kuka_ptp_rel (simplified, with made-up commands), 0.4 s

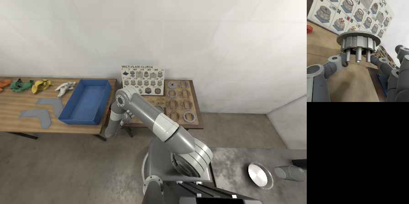R joints -47 78 27 95 -152 131 172, 480 360 60, 89 -42 -17, -25 -77 58, 54, tips 0 -40 175, 30 96 176, 0 38 178, -30 94 176. Torso joints 844. Camera 10 159 874, 55 1 -84, 3 -100 0

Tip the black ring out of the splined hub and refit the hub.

PTP_REL {A1 4.60, A2 -3.69, A3 4.89, A4 3.40, A5 3.68, A6 -4.68, A7 -4.63}
GRIP(39.6)
